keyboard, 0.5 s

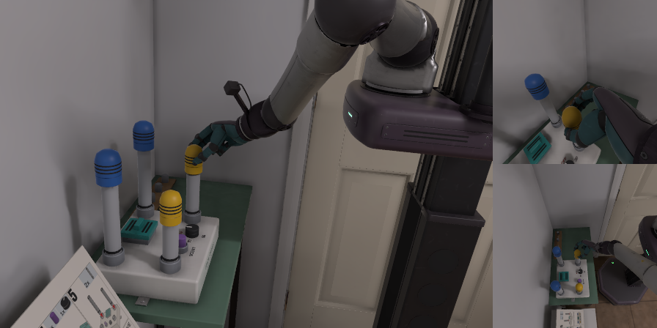R -93 349 883, -66 72 -19, -28 -1 96, 35, tips 15 21 124, 23 71 125, 6 71 125, -10 43 56, -22 42 51. Base. Camera 584, 3 38 93, 100 -8 0

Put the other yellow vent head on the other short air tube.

> f17 x15
